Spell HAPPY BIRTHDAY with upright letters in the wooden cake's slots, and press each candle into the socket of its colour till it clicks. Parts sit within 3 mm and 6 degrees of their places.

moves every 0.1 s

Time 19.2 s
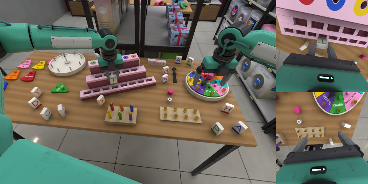C547 R578602354500600500600500499110e634548279 L471621384500600500597500526037e391542340

L501513501
L499509499
L500506499
hold
hold
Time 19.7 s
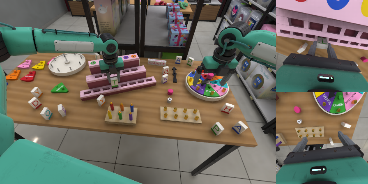C547 R578602354500600500600500499110e634548279 L471625384500600500597500526037e392545341

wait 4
L500500500500499500500
L499502501
L499503500
L500504499
L501505499
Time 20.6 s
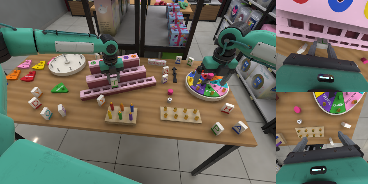C547 R578602354500600500600500499110e634548279 L471627385500600500596500526037e392545341

L501507499
L500508499
L500507499
L500504499
hold
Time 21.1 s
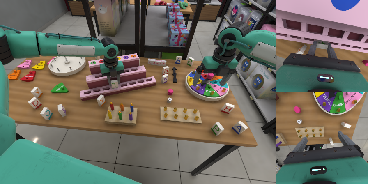C547 R578602354500600500600500499110e634548279 L471631385500600500596500526037e393547341

hold
hold
L500498499500500501510
L500498499500500501505
hold
hold
